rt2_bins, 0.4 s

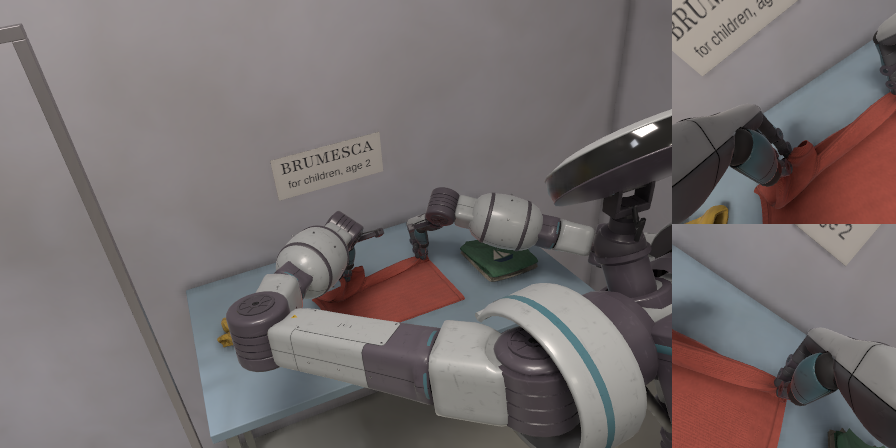R 876 -94 37, 0 -1 -100, 99 -11 0, 0, tips 21 51 154, 31 62 155, 6 63 154. L 877 166 70, -1 1 -100, -100 10 1, 0, tips 22 -49 153, 34 -65 155, 6 -60 153. Base. Camera -309 608 1030, 80 -29 -53, -42 -90 -13

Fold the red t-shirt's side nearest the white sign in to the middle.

0 135 127 127 128 128 128 255 128 128 128 128 128 128 128 128 128 152 126 129 128 128 128 255 128 128 128 128 128 128 128 128 128 128 128 128
